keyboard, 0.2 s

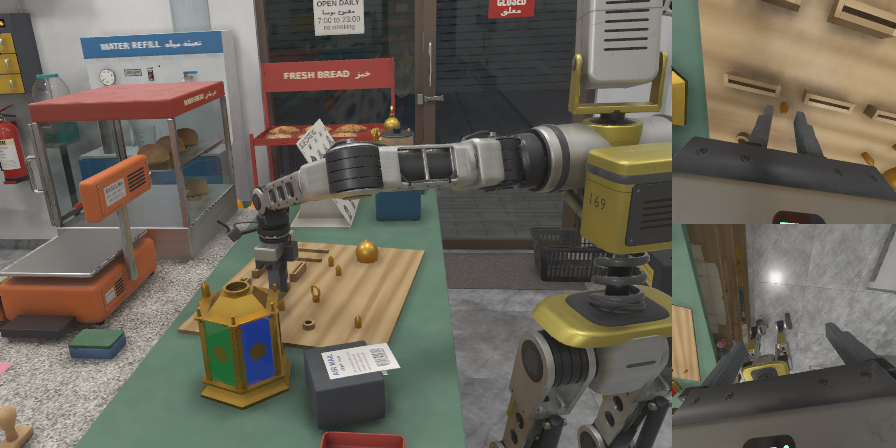R 652 187 1431, 0 100 0, 98 0 18, 110. L -149 546 1098, 0 100 0, 29 0 96, 30. Base. Camera 603, -2 34 94, 100 5 0

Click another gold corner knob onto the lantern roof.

L> f17
